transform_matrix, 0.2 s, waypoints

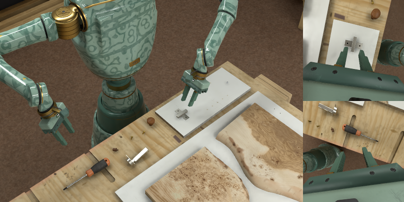R 338 -465 1069, 33 19 -93, 52 -86 1, 50. L 443 44 983, 1 -42 -91, -100 0 -1, 32. Base. Camera 1263 -820 2274, -52 43 -74, 64 76 -1
right matrix: 0.790 0.518 0.327 0.338 0.484 -0.855 0.186 -0.465 0.376 0.012 -0.927 1.069; gripper: 0.050
left matrix: -0.001 -1.000 0.013 0.443 -0.908 -0.004 -0.418 0.044 0.418 -0.012 -0.908 0.983; gripper: 0.032
base: 0.000 0.000 0.000

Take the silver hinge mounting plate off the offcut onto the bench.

right matrix: 0.790 0.518 0.326 0.338 0.484 -0.855 0.186 -0.466 0.376 0.011 -0.927 1.068
left matrix: 0.007 -1.000 0.016 0.442 -0.908 -0.013 -0.418 0.027 0.418 -0.012 -0.908 0.948
